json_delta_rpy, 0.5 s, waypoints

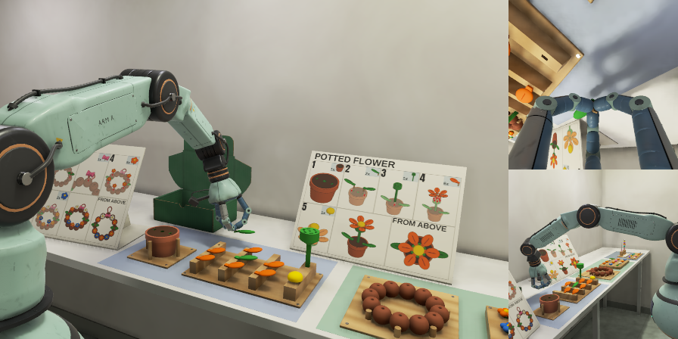R 656 17 43, 2 -34 -94, 97 22 -6, 2, tips 0 -9 131, 8 5 132, -8 4 132. Base. Camera -310 -501 457, 88 42 -21, 44 -90 3

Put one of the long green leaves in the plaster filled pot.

{"arm": {"position": {"x": -2.9, "y": 40.3, "z": 8.7}, "rotation": {"roll": 25.4, "pitch": 4.7, "yaw": -2.3}, "grip": 0.00, "thumb": {"thumb_x": 0.0, "thumb_y": 4.0, "thumb_z": -2.0}, "index": {"index_x": -9.0, "index_y": -4.0, "index_z": -7.0}, "middle": {"middle_x": 8.1, "middle_y": -1.8, "middle_z": -5.0}}, "base": {"forward": -0.1, "left": 0.0, "turn_left": 0.0}}
